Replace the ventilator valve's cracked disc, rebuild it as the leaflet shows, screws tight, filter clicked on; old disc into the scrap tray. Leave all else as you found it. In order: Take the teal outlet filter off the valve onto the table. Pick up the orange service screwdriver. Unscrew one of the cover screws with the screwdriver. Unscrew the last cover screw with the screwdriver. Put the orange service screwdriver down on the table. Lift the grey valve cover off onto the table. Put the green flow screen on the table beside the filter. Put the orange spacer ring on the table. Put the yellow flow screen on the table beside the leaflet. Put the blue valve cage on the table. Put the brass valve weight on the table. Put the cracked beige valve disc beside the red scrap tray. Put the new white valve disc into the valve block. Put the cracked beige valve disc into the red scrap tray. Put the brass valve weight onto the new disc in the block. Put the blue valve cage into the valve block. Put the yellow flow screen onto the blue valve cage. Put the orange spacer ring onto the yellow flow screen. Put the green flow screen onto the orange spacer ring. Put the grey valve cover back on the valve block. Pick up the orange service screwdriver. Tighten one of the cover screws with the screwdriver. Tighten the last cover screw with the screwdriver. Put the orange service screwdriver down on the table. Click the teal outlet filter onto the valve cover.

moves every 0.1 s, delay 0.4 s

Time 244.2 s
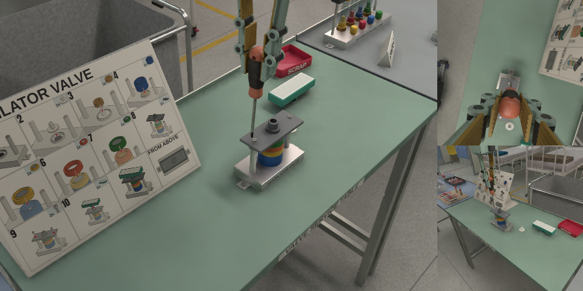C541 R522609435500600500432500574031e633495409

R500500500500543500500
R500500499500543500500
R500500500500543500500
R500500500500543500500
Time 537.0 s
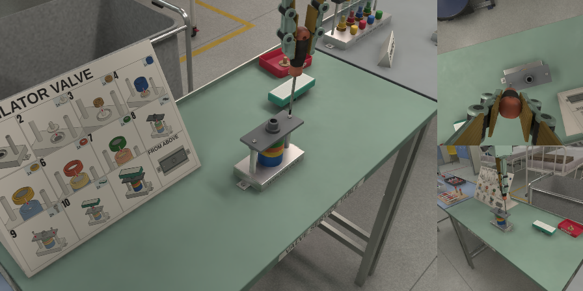C541 R543610456500600500411500455031e647484418

R500504499500544500500
R500504499500544500500
R500504500500544500500
R500504500500544500500
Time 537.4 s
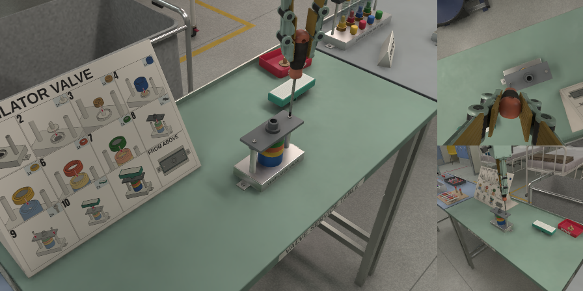C541 R543611456500600500401500486031e646484419

R500504500500544500500
R500504499500544500500
R500504500500545500500
R500504500500545500500
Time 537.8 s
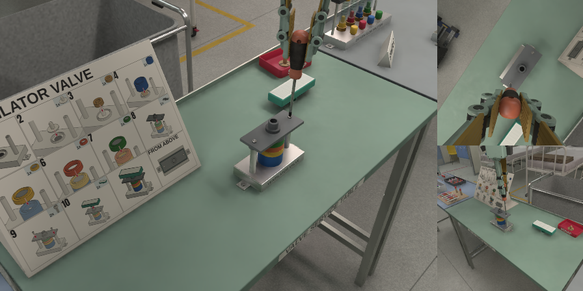C541 R543612455500600500411500546031e646484418

R500504500500544500500
R500504499500544500500
R499504500500544500500
R499504500500544500500
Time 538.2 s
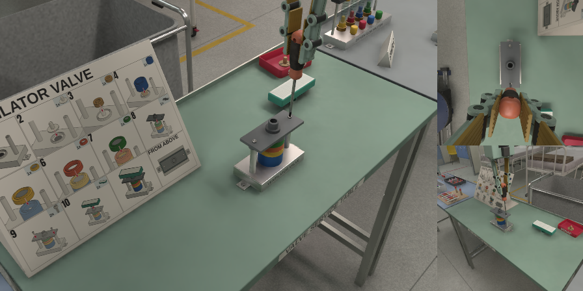C541 R543612455500600500455500589031e646484418

R499504500500544500500
R500504500501544500500
R500504500501544500500
R499504500500545500500
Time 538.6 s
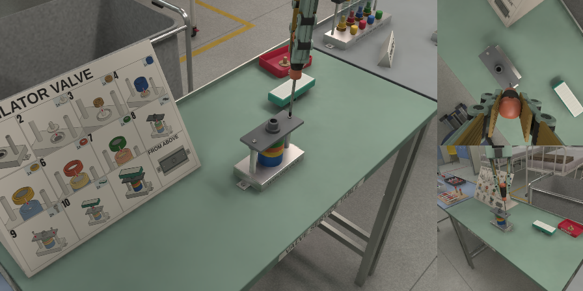C541 R543612455500600500515500599031e646484418

R499504501500544500500
R500504500500544500500
R500504500500545500500
R500504500500545500500
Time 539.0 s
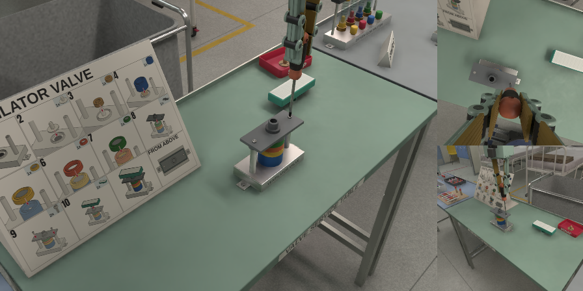C541 R543612455500600500570500572031e646484418

R499504501500545499500
R499504501500545499500
R500504501500546500500
R501504501500546500500
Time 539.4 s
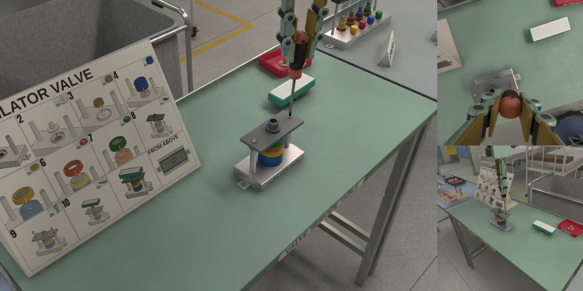C541 R542612455499600500598501518031e646484418

R500504500500546500500
R500504501500546499500
R500504500500547500500
R501504501500547500500
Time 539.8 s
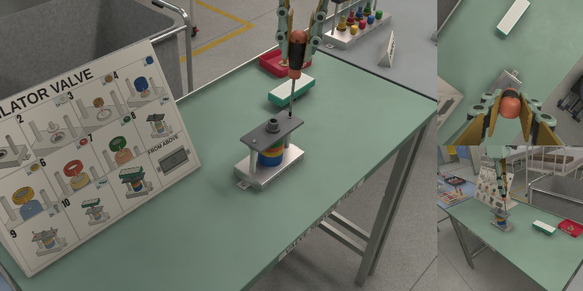C541 R542612455499600500591501459031e646484418

R500504500500536500500
R500504500500520499500
R500504500500509500500
hold
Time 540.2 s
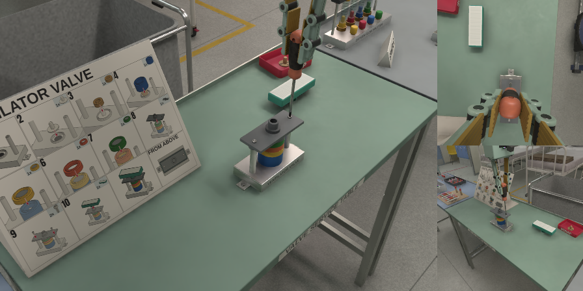C541 R542612455499600500551500414031e646484418

hold
R500503500
R500496500
R501489501500502500500
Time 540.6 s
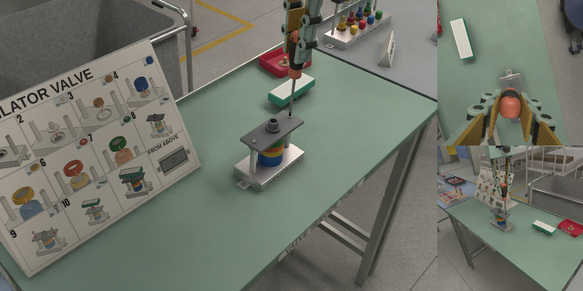C541 R542612455500600500538500408031e646484418

R507483505500498498500
R516481511501490497500
R526494518504479496500
R533520523505470495500
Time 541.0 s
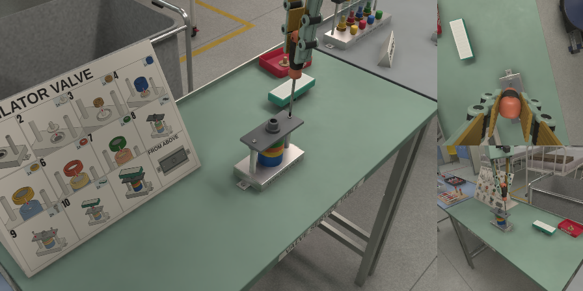C541 R542612455500600500538500407031e647484418

R538531526506466495500
R539532527507465495500
R539532527508465495500
R538533527508466495500
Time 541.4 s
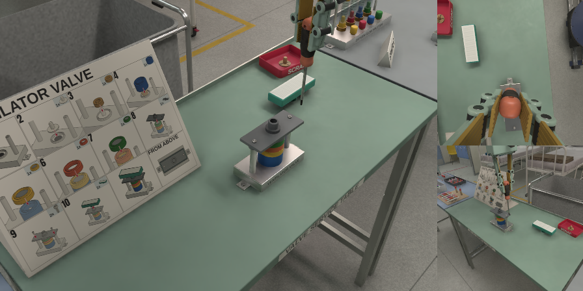C541 R551610462503600504560502420031e651481419

R539534527508466495500
R538533526508467496500
R531530520506473496500
R521527513504481497500
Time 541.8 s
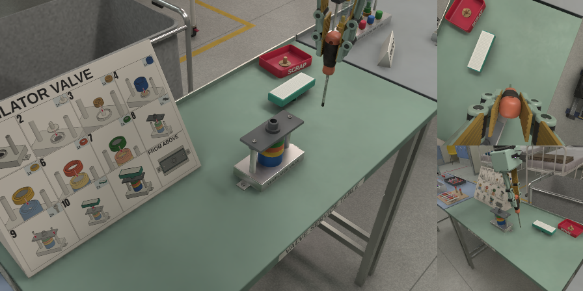C541 R567624473504599516591503459031e656477421

R511523504502490497500
R504519494500496498500
R501517479497499499500
R500519468494500500500
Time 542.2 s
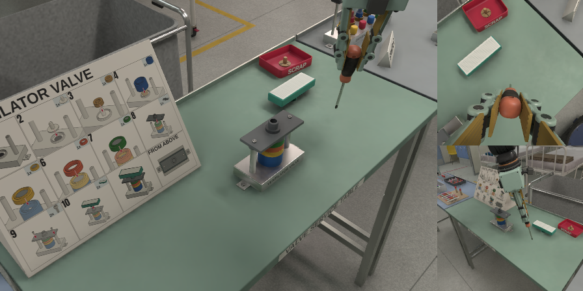C541 R579636482499597525600501497031e660475424

R501528462491501500500
R501534463490501500500
R500538467489500500500
R501538471490500500500
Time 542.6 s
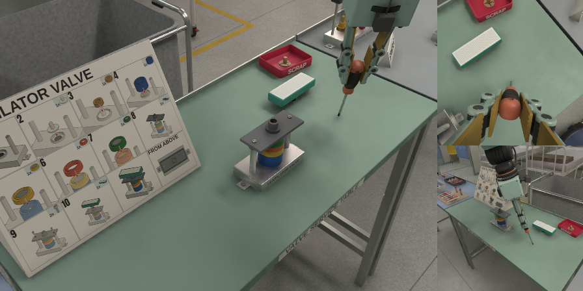C541 R580643475499597523600500501031e657477422

R501542477490500500500
R501543482490500500500
R500538488491500501500
R500531493492501501500
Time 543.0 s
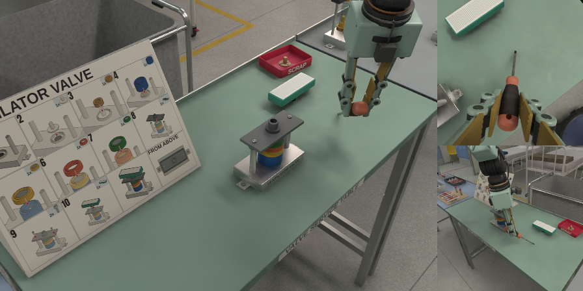C541 R581657461500599512600500501031e650482422

R500522496
R500515499
R501507499
hold
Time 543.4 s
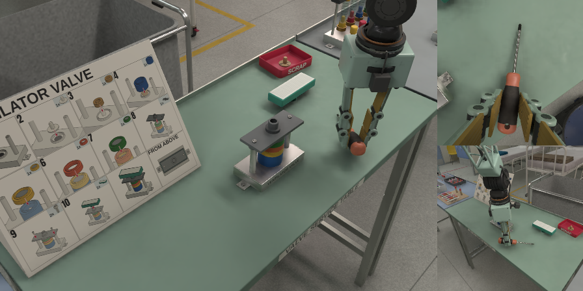C541 R581672456500600502600500501031e643491427

hold
R500503500499498499521
hold
hold
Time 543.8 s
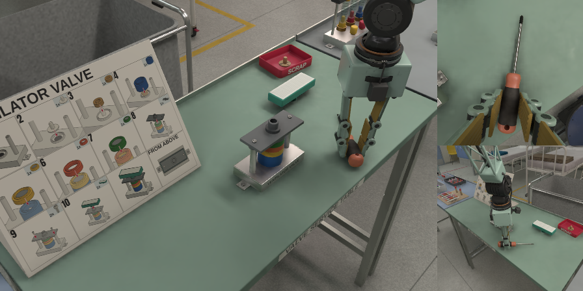C541 R581676455499600501600501501031e642493428

hold
hold
hold
hold
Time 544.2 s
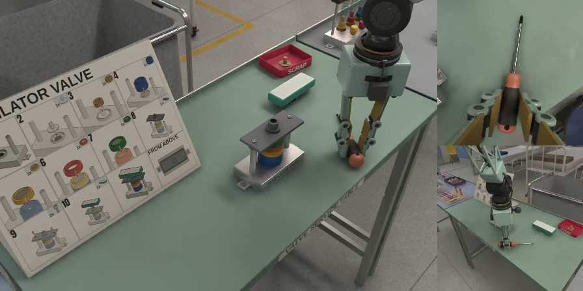C541 R581676455500600501600500502030e641493428

hold
hold
hold
R500492500
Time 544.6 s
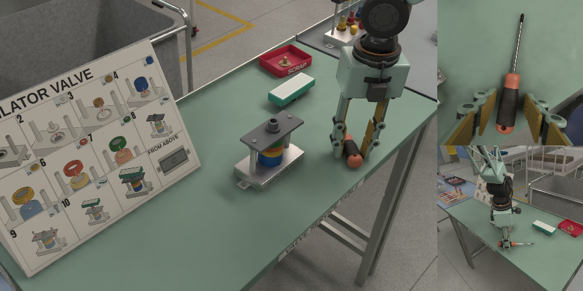C541 R581676455500600500600500502052e641494429

R500484500
R499473502500501500500
R497470506500503500522
R491475518500508500500
R486486530500512500500
